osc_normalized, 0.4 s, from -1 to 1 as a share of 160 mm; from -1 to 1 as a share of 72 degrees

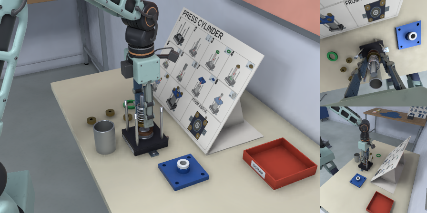R 394 302 893, 0 0 -100, 22 -97 0, 47. Base. Camera 256 -566 1474, 17 83 -54, 98 -21 -1

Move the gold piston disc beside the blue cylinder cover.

[-0.003, -0.011, 0.527, 0.000, 0.000, 0.000, 0.45, 0.000, 0.000, 0.000]
